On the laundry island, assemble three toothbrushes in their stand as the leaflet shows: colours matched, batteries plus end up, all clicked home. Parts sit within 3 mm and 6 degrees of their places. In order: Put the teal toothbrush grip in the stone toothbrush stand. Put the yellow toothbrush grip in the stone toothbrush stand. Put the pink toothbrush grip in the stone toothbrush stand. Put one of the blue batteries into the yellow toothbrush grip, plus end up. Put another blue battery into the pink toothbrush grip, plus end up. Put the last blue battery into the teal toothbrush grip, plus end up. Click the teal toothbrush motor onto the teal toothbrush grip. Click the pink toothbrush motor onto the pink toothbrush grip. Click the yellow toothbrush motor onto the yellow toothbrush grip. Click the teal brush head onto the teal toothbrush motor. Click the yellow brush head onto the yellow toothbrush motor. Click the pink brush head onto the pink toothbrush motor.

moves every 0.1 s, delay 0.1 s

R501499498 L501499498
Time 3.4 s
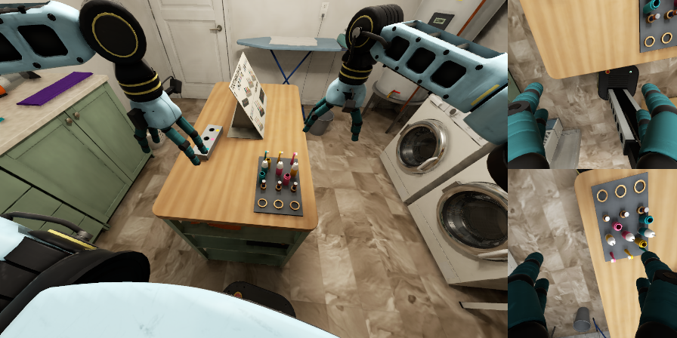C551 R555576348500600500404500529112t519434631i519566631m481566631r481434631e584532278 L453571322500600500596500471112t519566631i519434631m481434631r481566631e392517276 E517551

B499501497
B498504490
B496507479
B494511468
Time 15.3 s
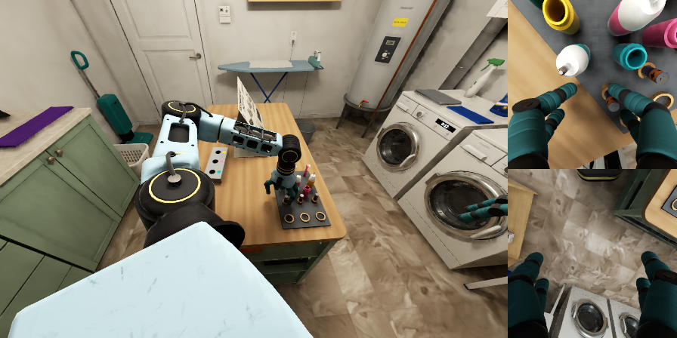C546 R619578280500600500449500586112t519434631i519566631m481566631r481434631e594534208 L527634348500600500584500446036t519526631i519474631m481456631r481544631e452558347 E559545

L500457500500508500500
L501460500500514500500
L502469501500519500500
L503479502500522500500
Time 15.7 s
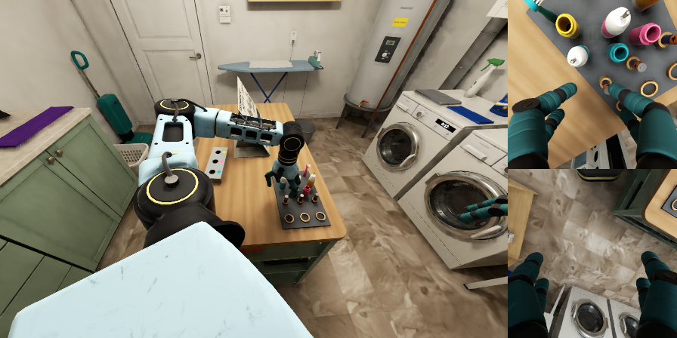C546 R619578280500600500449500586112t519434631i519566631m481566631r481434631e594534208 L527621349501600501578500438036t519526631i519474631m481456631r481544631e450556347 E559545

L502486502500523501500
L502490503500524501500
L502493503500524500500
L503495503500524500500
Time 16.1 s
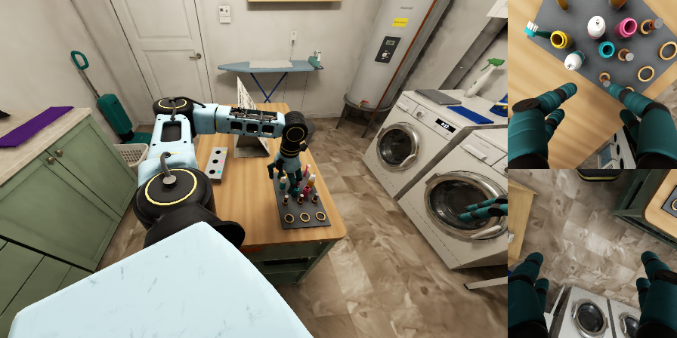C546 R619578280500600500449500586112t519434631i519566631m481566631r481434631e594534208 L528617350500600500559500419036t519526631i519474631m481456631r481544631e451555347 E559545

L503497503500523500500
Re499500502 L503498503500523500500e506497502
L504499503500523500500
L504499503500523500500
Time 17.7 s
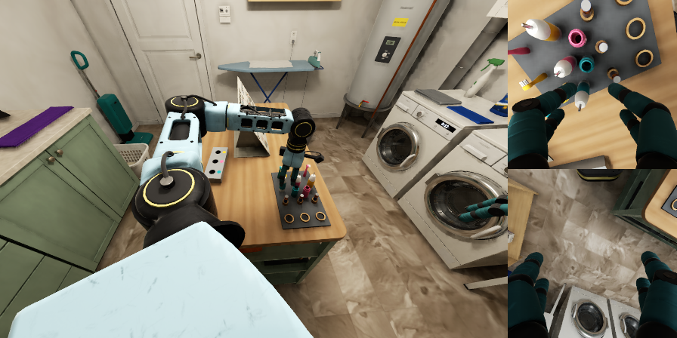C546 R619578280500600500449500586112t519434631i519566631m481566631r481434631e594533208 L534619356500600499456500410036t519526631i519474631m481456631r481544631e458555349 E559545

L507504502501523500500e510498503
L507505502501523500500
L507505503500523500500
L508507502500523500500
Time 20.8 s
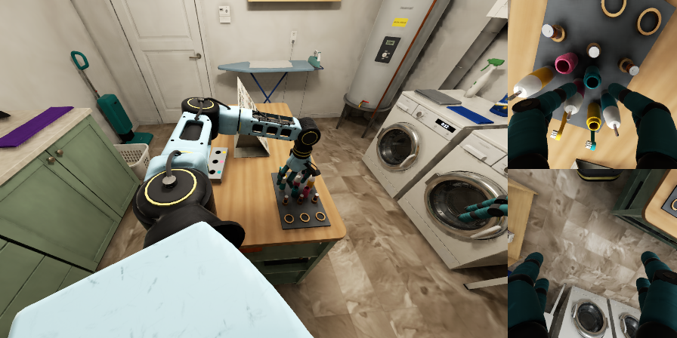C546 R619578280500600500449500586112t519434631i519566631m481566631r481434631e594534208 L540627359500600500411500454036t519526631i519474631m481437631r481563631e465557350 E559545

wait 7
L500505499
L500511499
L499516499
L499518499
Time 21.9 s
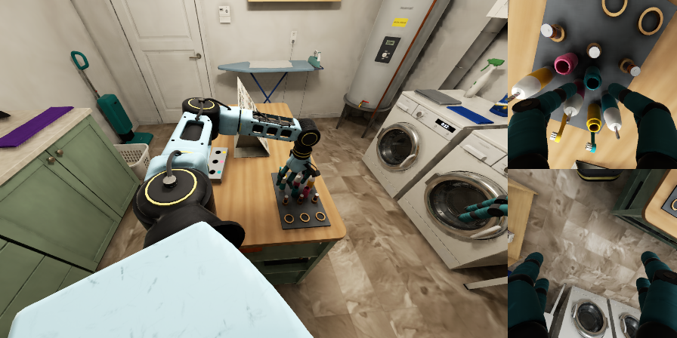C546 R619578280500600500449500586112t519434631i519566631m481566631r481434631e594534208 L540629359500600500411500454036t519526631i519474631m481437631r481563631e466558350 E559545

L499516499
L500513499
hold
hold
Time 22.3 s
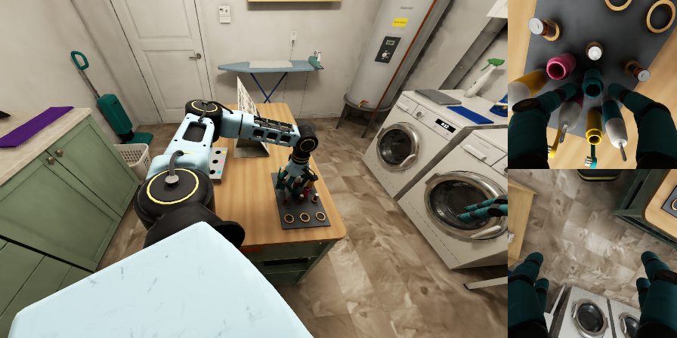C546 R619578280500600500449500586112t519434631i519566631m481566631r481434631e594534208 L540635359500600500411500454036t519526631i519474631m481437631r481563631e467559350 E559545

L499500498
hold
hold
hold
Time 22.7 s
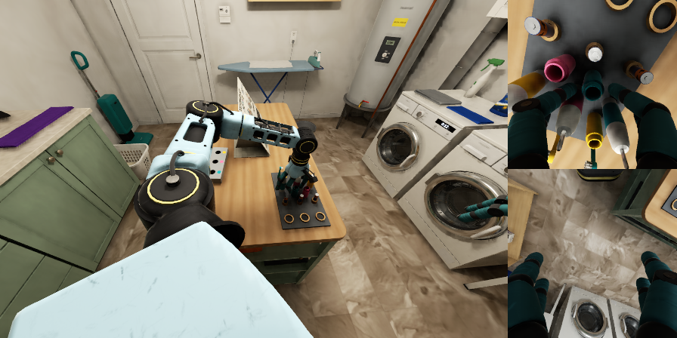C546 R619578280500600500449500586112t519434631i519566631m481566631r481434631e594534208 L540635359500600500411500454036t519526631i519474631m481437631r481563631e467559350 E559545

Lt500494500i500506500
L500499499
Li500506500
Li500505500
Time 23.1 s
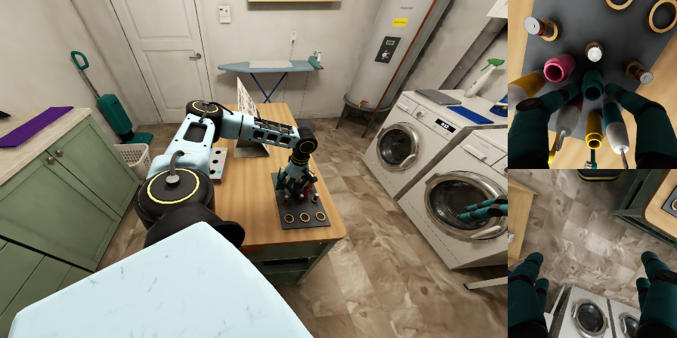C546 R619578280500600500449500586112t519434631i519566631m481566631r481434631e594534208 L540635359500600500411500454025t519521631i519479631m481437631r481563631e467559350 E559545

Li500504500
Li500504500
Lt500498499i500505499
Lt500497499i500507499
Li500507498
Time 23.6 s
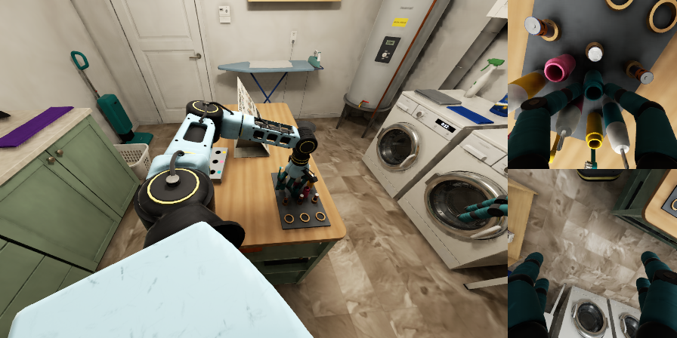C546 R619578280500600500449500586112t519434631i519566631m481566631r481434631e594534208 L540635359500600500411500454022t519521631i519482632m481437631r481563631e467559350 E559545

Lt500496499i500508498
Lt500495498
Lt500494498i500507497
hold
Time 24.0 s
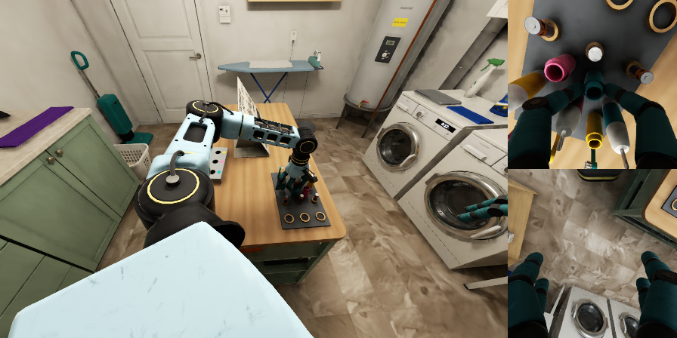C546 R619578280500600500449500586112t519434631i519566631m481566631r481434631e594534208 L540635359500600500411500454021t519520631i519483632m481437631r481563631e467559350 E559545

hold
L499490499
L499480499
L499463498
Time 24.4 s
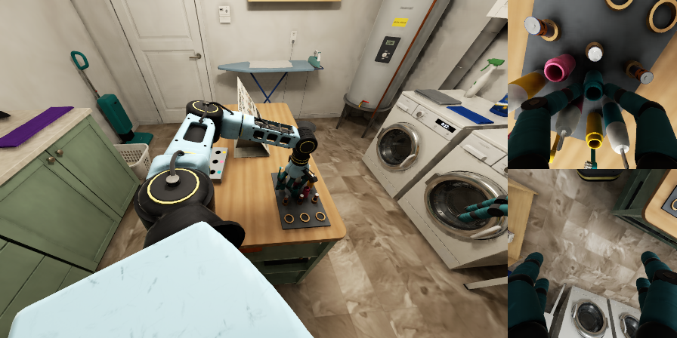C546 R619578280500600500449500586112t519434631i519566631m481566631r481434631e594534208 L540634359500600500411500454021t519520631i519483631m481437631r481563631e466559350 E559545

L497450498e493487500
L485444499e482486498
L471447499
L453461499500501501500
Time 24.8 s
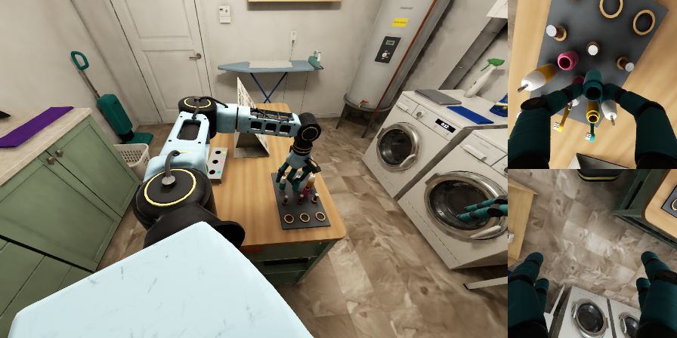C546 R619578280500600500449500586112t519434631i519566631m481566631r481434631e594534208 L538619359501600500411501454021t519520631i519482631m481437631r481563631e460555349 E559545

L441477499
L433492499499502501500
L431501499e441505472
L430506502499502501500e444507466
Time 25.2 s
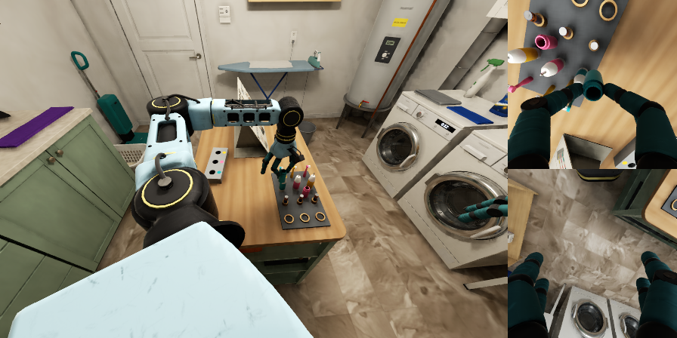C546 R619578280500600500449500586112t519434631i519566631m481566631r481434631e594534208 L519612359501600500411501455021t519520631i519482631m481437631r481563631e441554342 E559545

Re499504503 L430509505500502501500e447509463
L431509510500502501500
L432510514500502501500
L434510520
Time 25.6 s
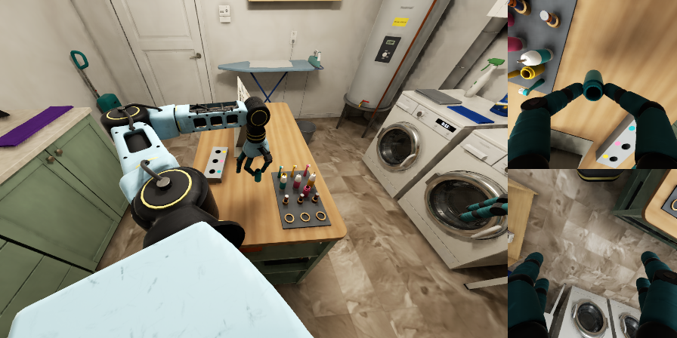C546 R619577280500600500448500586112t519434631i519566631m481566631r481434631e594534208 L497613362501600500410501457021t519520631i519482631m481437631r481563631e424556330 E559545

L435510525500502501500e475503469
L437509530
L439509533500502501500
L441510535
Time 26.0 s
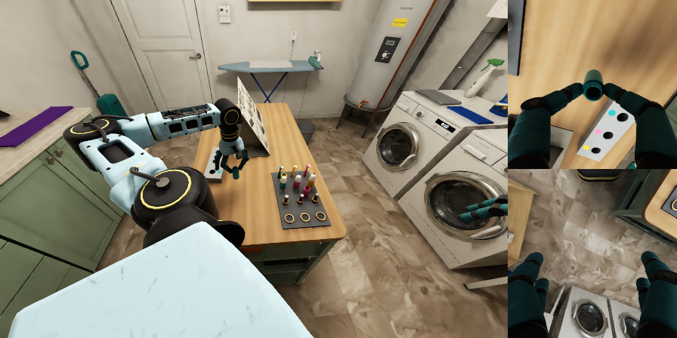C546 R619578280500600500449500586112t519434631i519566631m481566631r481434631e594534208 L476617371501600500409501459021t519520631i519482631m481437631r481563631e417557320 E559545

L443510536501502501500
L449509533e500502500
L456509529e502503503
L467509521501501501500e502503503
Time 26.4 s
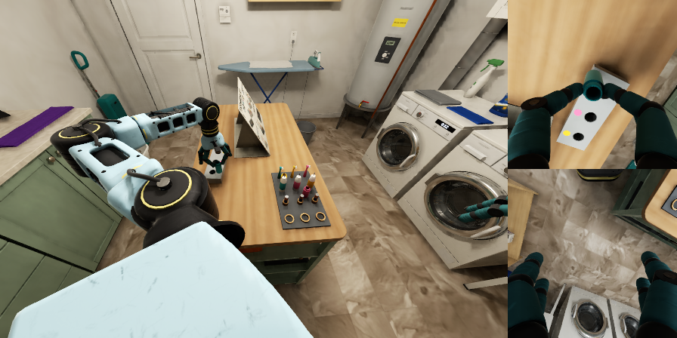C546 R619578280500600500449500586112t519434631i519566631m481566631r481434631e594534208 L458621382501600499408500461021t519520631i519482631m481437631r481563631e416557319 E559545

L477508514e502501503
L487505508
hold
hold
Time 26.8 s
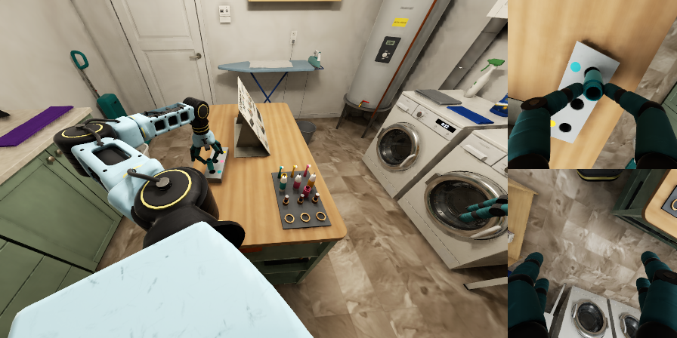C546 R619577280500600500449500586112t519434631i519566631m481566631r481434631e594534208 L451623387500600500408500462021t519520631i519482631m481437631r481563631e416557319 E559545

hold
hold
L501505498
L503511498501500499500
L503513498
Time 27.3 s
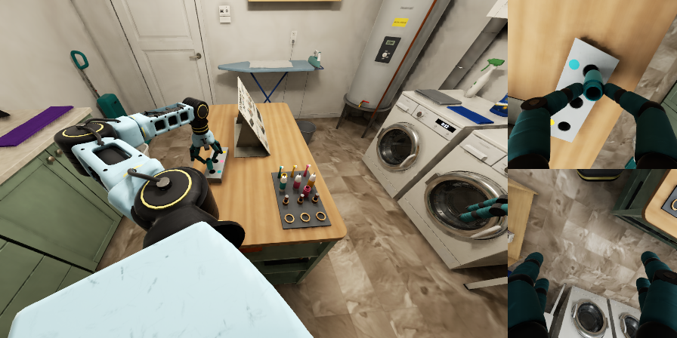C546 R619577280500600500449500586112t519434631i519566631m481566631r481434631e594534208 L451624388500600500408500462021t519520631i519482631m481437631r481563631e416557320 E559545

L502511499
L500510498501500499500
L500510498
L499511498
